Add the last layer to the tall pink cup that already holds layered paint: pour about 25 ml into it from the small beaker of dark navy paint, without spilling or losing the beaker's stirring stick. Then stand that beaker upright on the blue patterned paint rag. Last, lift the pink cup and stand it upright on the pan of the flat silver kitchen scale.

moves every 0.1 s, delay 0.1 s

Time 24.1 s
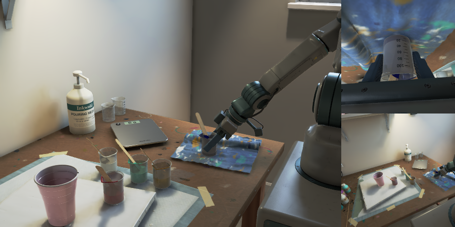C521 R532636520441580513478500403052e631530506

hold
hold
hold
hold
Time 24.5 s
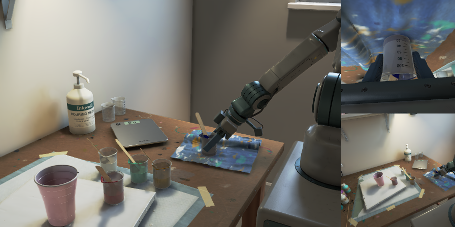C521 R532636520441580513478499403052e631530506

hold
R500500500500500500522
hold
hold
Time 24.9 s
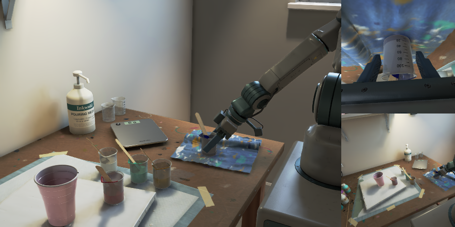C521 R532636520441580513478500402074e631530506

hold
hold
hold
hold
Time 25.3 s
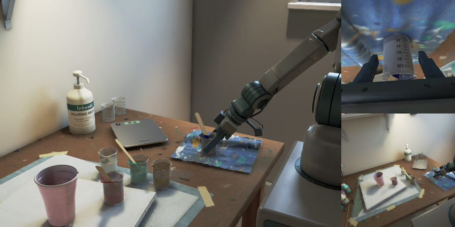C521 R532636520441580513478499402074e631530506

hold
R502495499500500500536
R504488498
R508475497
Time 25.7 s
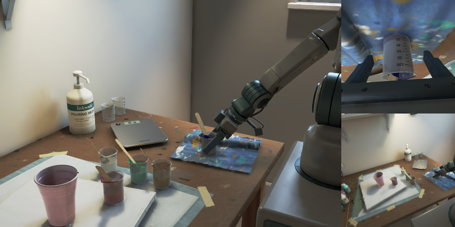C521 R532634519441580513478499402107e631529505

R510465496
R505455492
R495451487
R482454478500498499500
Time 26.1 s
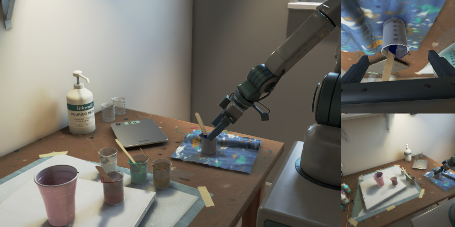C521 R535619517441580513477500403110e628511497

R472462470500497498500
R464473464500496497500
R461482460500496497500e464480488
R459489458500495497500e464487493
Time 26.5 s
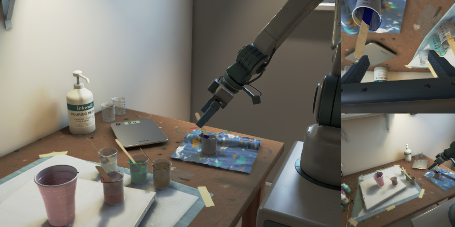C521 R523605505443582511481501402110e613491484

R459492458499495496500e459488492
R458493457499495496500e452485485
R458492457500495496500e448483478
R459492458500494496500e454488480
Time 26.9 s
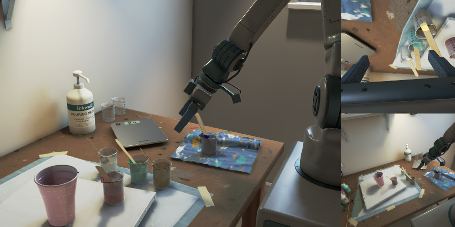C521 R506602487447585507488501401110e596486479

R459492458500494496500
R460493458499495496500
R459493458499495496500
R459492458500495497500
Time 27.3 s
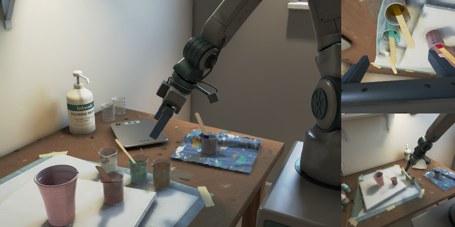C521 R490599470452588503495501400110e580484475

R459492458500495497500
R459492457500495496500
R459492458499495496500
R459492458499495496500
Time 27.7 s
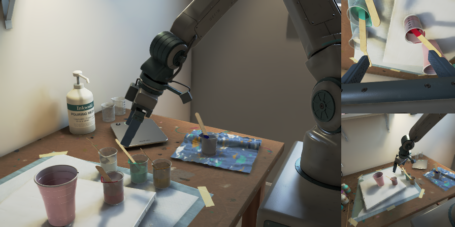C521 R473596453457590500503501400110e566489478

R459493458500495496500
R459496459500495497500
R459500460500496498500
R462504465500497498500
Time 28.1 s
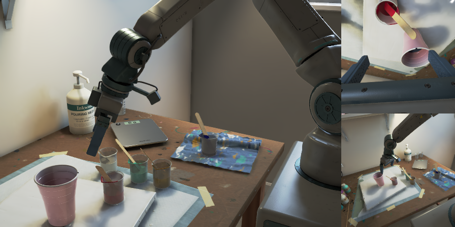C521 R456593436462592497510500400110e548497477

R467508470
R476508480
R485505488
R494502496
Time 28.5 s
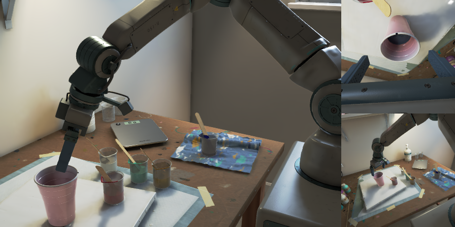C521 R444596424463593496512501401110e533505471

R498501499
hold
hold
R499505500
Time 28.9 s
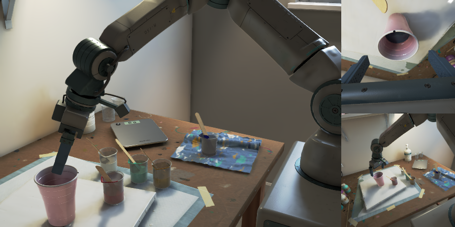C521 R443596424463593496512501401110e531506471

R496512500
R492523499
R490530499499500500500
R489532499
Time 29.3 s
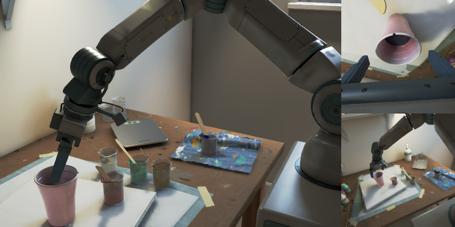C521 R441603424463593496512500401110e529509470

R490528499
R492522499
R494516499
R497508500
